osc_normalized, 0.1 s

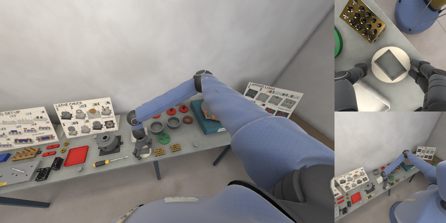R 546 73 17, 0 1 -100, -67 74 0, 99, tips 0 -61 177, 15 61 178, -15 60 178. Base. Head -12 46. Camera 136 -20 849, 68 -14 -72, -21 -98 0

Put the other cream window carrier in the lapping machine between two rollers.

[0.001, -0.004, 0.050, 0.000, 0.003, -0.020, -0.10, 0.000, 0.000, 0.000, 0.000, -0.008, 0.001, 0.000, 0.000, 0.000, 0.000, 0.000, 0.000, 0.000, 0.000]
